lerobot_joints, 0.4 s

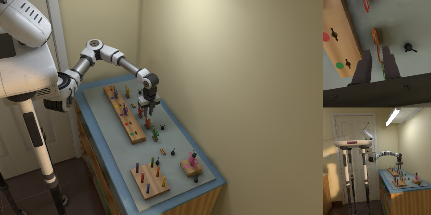R joints -50 103 92 116 79 82 25, 676 -64 115, 0 0 -100, 100 0 0, 20. Torso joints 620. Base. Camera 155 -1020 1117, 40 64 -66, 88 -46 9
{"j1.pos": -49.9, "j2.pos": 103.0, "j3.pos": 92.2, "j4.pos": 116.0, "j5.pos": 79.4, "j6.pos": 82.3, "j7.pos": 25.0, "grip.pos": 18, "t1.pos": 620.0, "forward.pos": 0.0, "left.pos": 0.0, "turn_left.pos": 0.0}

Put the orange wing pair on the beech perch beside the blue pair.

{"j1.pos": -49.4, "j2.pos": 100.1, "j3.pos": 95.4, "j4.pos": 116.3, "j5.pos": 83.5, "j6.pos": 80.6, "j7.pos": 24.2, "grip.pos": 18, "t1.pos": 620.5, "forward.pos": 0.0, "left.pos": 0.0, "turn_left.pos": 0.0}
